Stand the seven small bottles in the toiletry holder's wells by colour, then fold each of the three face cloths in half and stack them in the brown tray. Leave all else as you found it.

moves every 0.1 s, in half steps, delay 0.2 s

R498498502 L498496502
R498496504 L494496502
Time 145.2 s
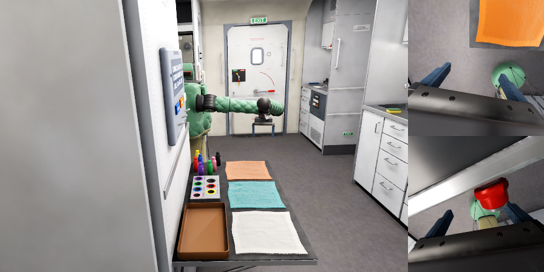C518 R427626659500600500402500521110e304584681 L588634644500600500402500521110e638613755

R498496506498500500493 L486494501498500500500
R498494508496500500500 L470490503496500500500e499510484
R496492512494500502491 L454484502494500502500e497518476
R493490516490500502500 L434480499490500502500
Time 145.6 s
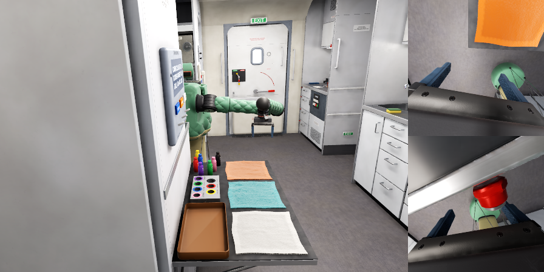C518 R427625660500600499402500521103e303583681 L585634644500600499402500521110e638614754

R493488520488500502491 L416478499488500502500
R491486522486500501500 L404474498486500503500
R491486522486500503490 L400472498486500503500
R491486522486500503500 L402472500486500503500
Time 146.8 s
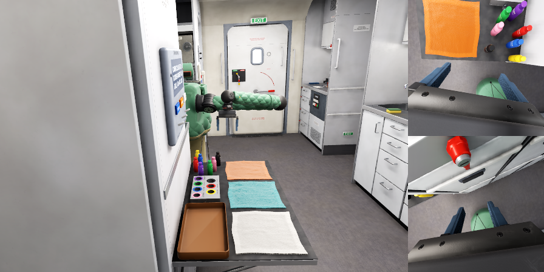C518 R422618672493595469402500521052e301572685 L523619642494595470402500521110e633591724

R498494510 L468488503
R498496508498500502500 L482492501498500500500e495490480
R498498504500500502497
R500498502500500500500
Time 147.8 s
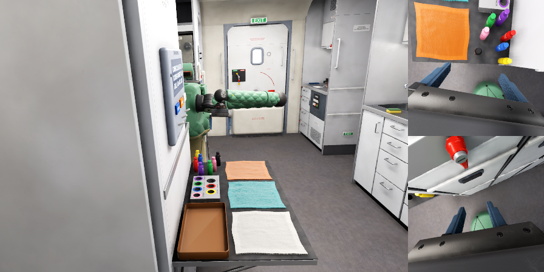C518 R422617673493594466402500521049e301571686 L518617642493594467402500521110e631586718

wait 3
R498496506 L498494506
L498492506
R498496504 L498494504
hold
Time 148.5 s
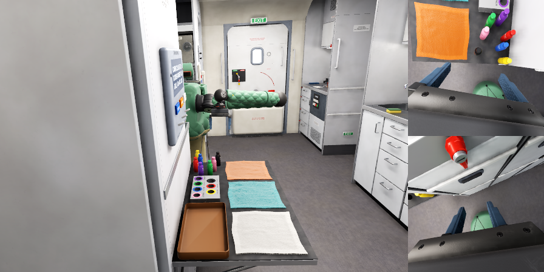C518 R422617674493594466402500521049e301571686 L518617643493594467402500521110e631586718

hold
hold
B500502500
B499505500
B499509500
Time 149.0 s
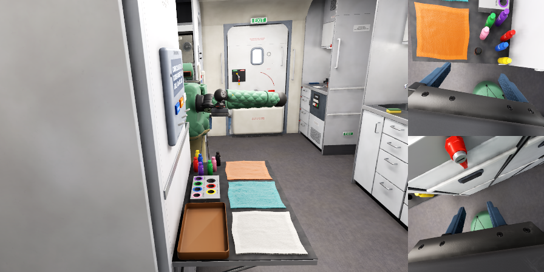C518 R422617674493594466402500521049e301571686 L518617642493594467402500521110e632586718

B498513500
B498517500
B497520500
B497523500
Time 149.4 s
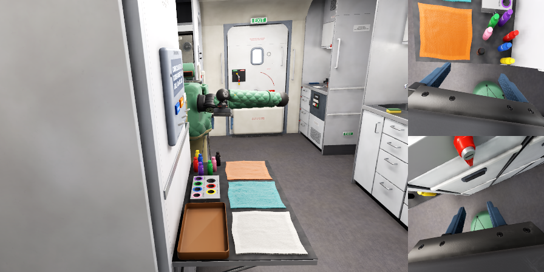C518 R428617673493594466402500521049e307570685 L523617642493594467402500521110e637586718

B496527501
B496532501
B495534500
B495537500
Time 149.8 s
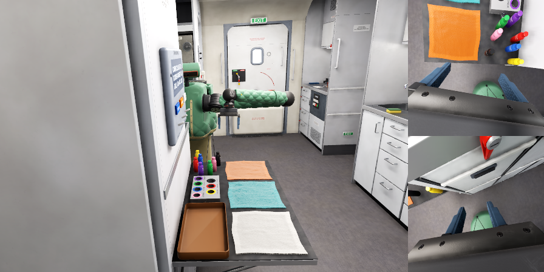C518 R442617672493594466402500521049e319570684 L537617641493594467402500521110e649586717

B495540501
B494543501
B494546500
B494547500
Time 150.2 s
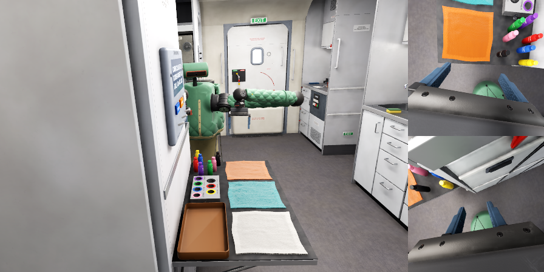C518 R460617671493594466402500521049e337570682 L556617640493594467402500521110e667586716

B493550501
B493551501
B492555501
B492554501
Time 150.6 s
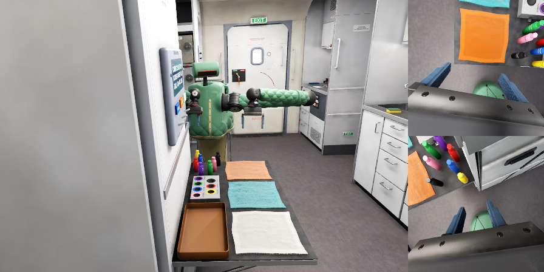C518 R483617669493594466402500521049e359571680 L578617638493594467402500521110e689586715

B492556501
B492557500
B492557500
B492558501
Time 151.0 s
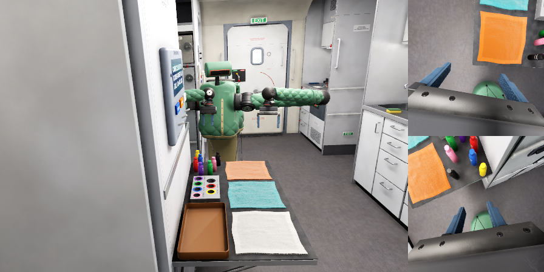C518 R505617667493594466402500521049e383571679 L600617637493594467402500520110e713586713

B492558501
B493557501
B493556501
B492557500
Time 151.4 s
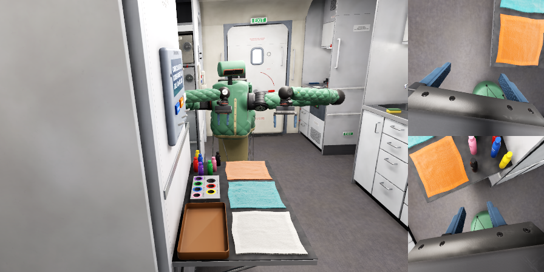C518 R531617665493594466402500520049e409571676 L627617635493594467402500520110e739586712

B492554500
B493554501
B493553501
B493551501
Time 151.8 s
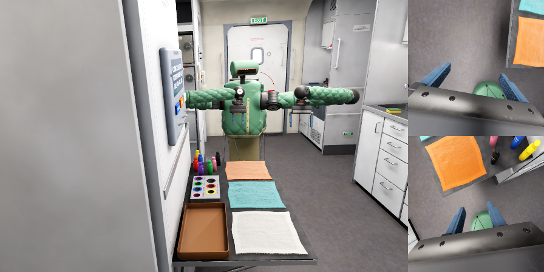C518 R558617663493594466402500520049e434571675 L654617633493594467402500520110e764586710

B493550500
B494547500
B494544501
B494541501
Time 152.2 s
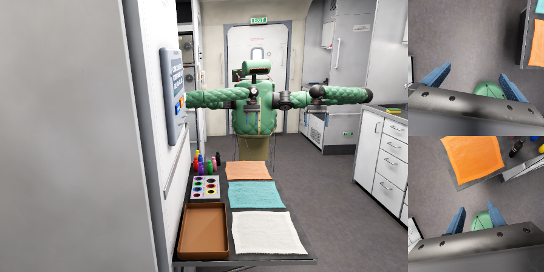C518 R580617662493594466402500520049e456571673 L676617632493594467402500520110e786586709

B495538500
B495536500
B495532500
B496529500
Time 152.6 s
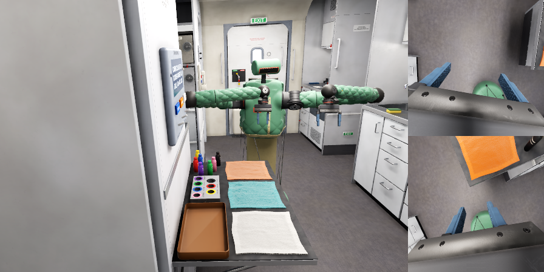C518 R595617661493594466402500520049e473571672 L691617631493594467402500520110e803586708

B497526501
B497521501
B497518500
B498515500
